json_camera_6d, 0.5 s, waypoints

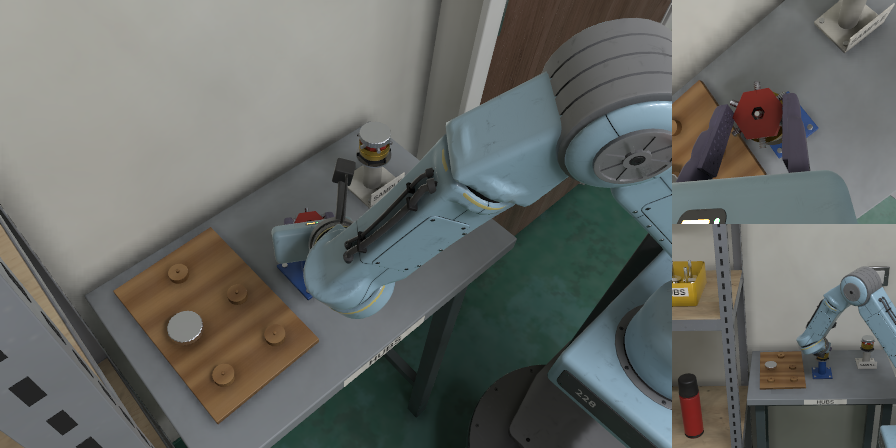R -14 -5 846, -15 -32 94, 98 -14 11, 46. Camera 805, 0 -59 -80
{"arm": {"position": [-0.014, -0.005, 0.846], "rotation": [-0.096, -0.939, -0.331, 0.984, -0.140, 0.112], "gripper": 0.046}}

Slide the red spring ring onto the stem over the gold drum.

{"arm": {"position": [-0.014, -0.002, 0.850], "rotation": [-0.104, -0.937, -0.333, 0.981, -0.153, 0.122], "gripper": 0.037}}
